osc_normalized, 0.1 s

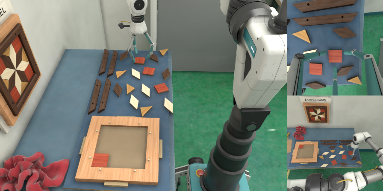R 418 -447 42, 0 0 -100, -59 -81 0, 69, tips 0 -41 199, 35 21 200, -35 21 200. Base. Camera 336 621 799, 4 -72 -70, -100 -4 -2

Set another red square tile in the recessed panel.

[0.002, -0.003, -0.048, 0.000, 0.000, 0.000, 0.21, 0.000, 0.000, 0.000, 0.000, 0.000, 0.000, 0.000, 0.000, 0.000, 0.000, 0.000, 0.000]
